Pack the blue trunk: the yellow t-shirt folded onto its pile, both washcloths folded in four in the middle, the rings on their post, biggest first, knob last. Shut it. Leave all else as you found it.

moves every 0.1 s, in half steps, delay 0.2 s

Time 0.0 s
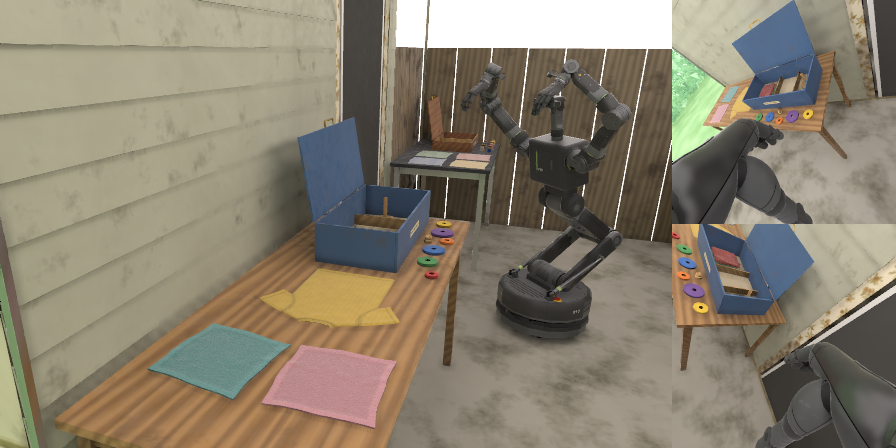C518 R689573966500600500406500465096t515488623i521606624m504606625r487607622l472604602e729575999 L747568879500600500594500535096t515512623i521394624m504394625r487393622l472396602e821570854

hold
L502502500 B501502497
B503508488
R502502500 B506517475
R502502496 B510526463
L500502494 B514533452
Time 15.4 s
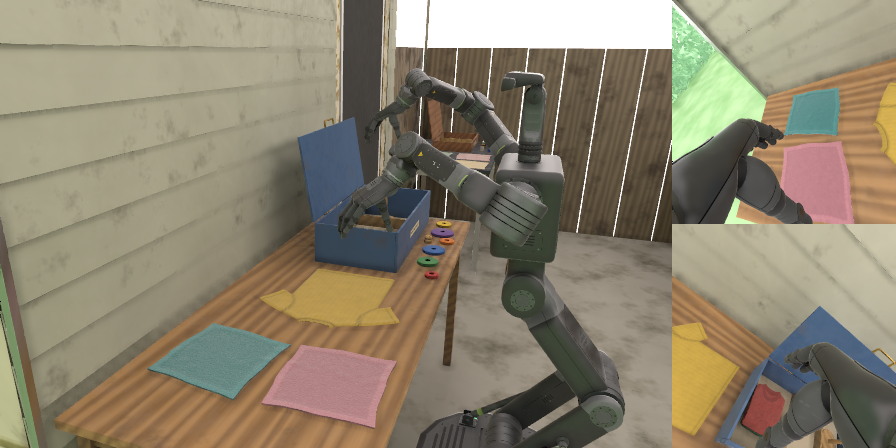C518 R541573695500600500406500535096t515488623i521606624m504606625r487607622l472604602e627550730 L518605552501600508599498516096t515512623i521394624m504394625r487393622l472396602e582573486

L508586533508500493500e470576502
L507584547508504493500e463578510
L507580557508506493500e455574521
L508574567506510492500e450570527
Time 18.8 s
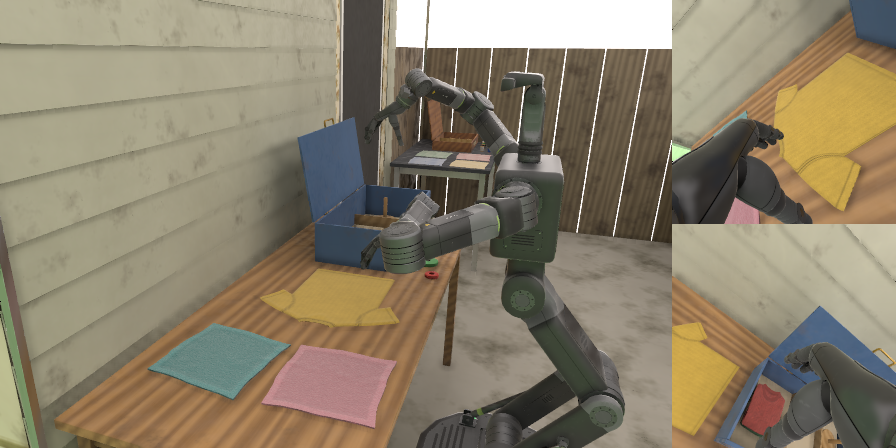C518 R541574696500600500406500535096t515488623i521606624m504606625r487607622l472604602e626550730 L537652611500600500594500466096t515512623i521394624m504394625r487393622l472396602e537606526

R490516469470508502500e498510506 L500500500
R490518461464510502500e500510506
R489518453456512501500e498512506
R489516445448516499500e497518510
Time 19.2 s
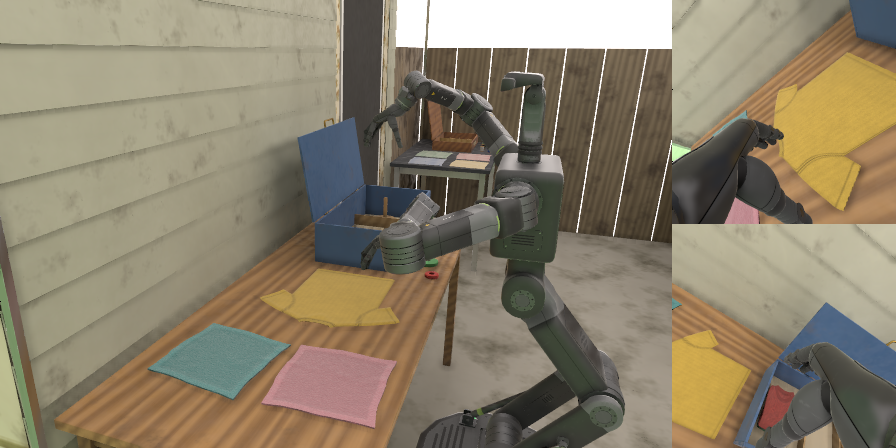C518 R540575691498599486408504539096t515488623i521606624m504606625r487607622l472604602e626551731 L537653611500600500594500466096t515512623i521394624m504394625r487393622l472396602e537606526

R488514441438520498500e495520510
R488508437432524494500e497522512
R486504435425528489500e495524512
R486494435419532485500e495526512
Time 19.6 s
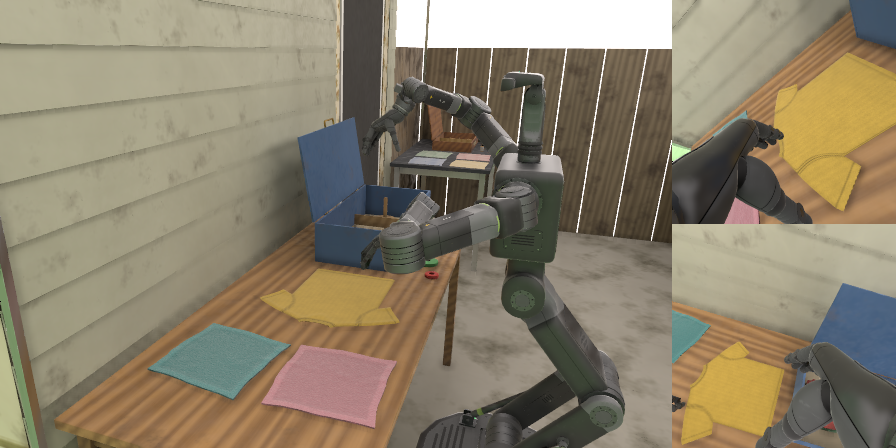C518 R537578680495589454412518544096t515488623i521606624m504606625r487607622l472604602e625554732 L537652611500600500594500466096t515512623i521394624m504394625r487393622l472396602e537606526

R486488439411536481500e497530514
R483480445405538474500e497532514
R481472453400540466500e497532514
R476466462396542458500e495532512
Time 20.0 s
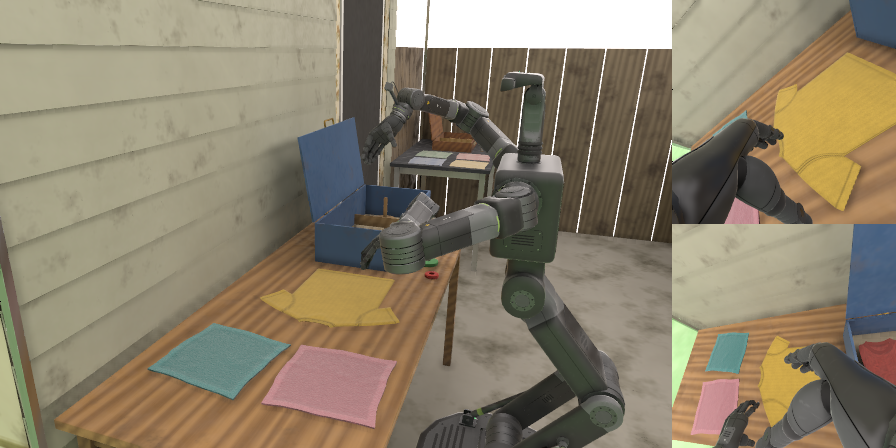C518 R534576665488554417425550543096t515488623i521606624m504606625r487607622l472604602e624559734 L537653611500600500594500466096t515512623i521394624m504394625r487393622l472396602e537606526

R472462472391544451500e495532512
R469462482385544445500e495536512
R464464496382542439500e493534510
R461472508378540432500
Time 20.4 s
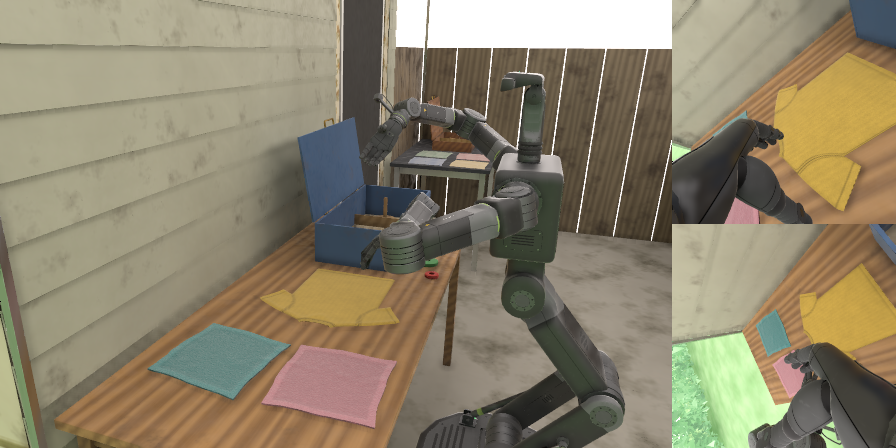C518 R528567657467495406452587511096t515488623i521606624m504606625r487607622l472604602e623565737 L537652611500600500594500466096t515512623i521394624m504394625r487393622l472396602e537606526

R457480517376538430500
R456494523372536426500
R456512527372536424500
R460532530375534422500
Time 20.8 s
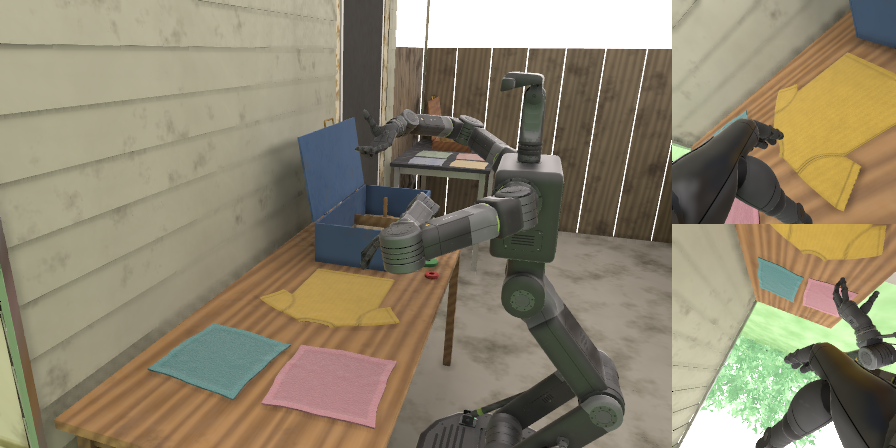C518 R519559659432452445486582445096t515488623i521606624m504606625r487607622l472604602e622571738 L537652611500600500594500466096t515512623i521394624m504394625r487393622l472396602e537606526

R466552528378534424500
R474570528382534425500e480528497
R482586525388536427500e482522497
R495598522396538430500e482520495
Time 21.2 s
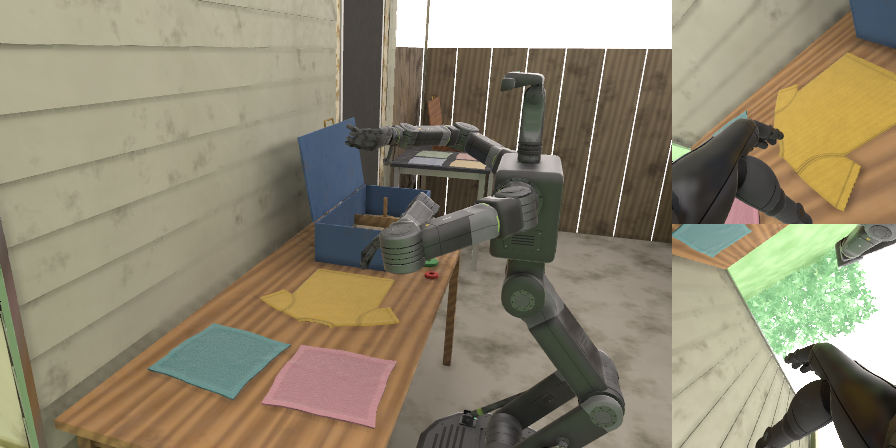C518 R510565667404473501494516402096t515488623i521606624m504606625r487607622l472604602e619577739 L537652611500600500594500466096t515512623i521394624m504394625r487393622l472396602e537606526

R507610516400542430500e480528495
R519618513408544432500e480526495
R529618510418546437500e484522495
R542616507426548439500e484524495
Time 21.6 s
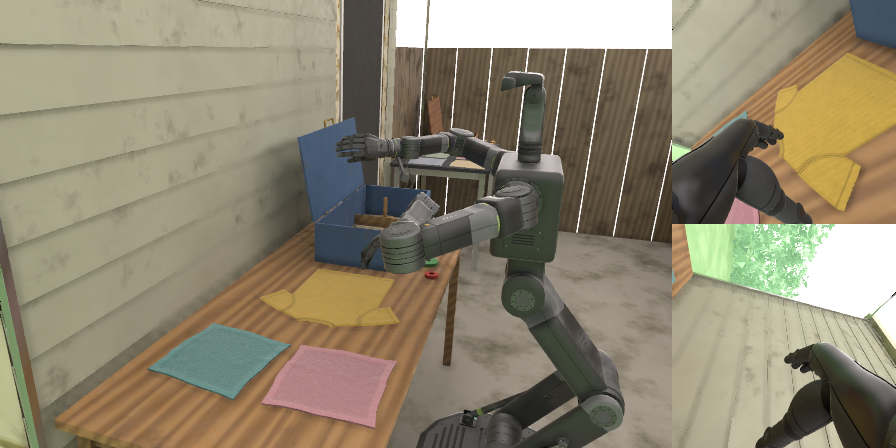C518 R508586672409533525462456418096t515488623i521606624m504606625r487607622l472604602e615582738 L537652611500600500594500466096t515512623i521394624m504394625r487393622l472396602e537606526

R552614505433550442500e486522495
R560608502445550445500e484520493
R564590502453548449500e487512491
R566584500461546454500
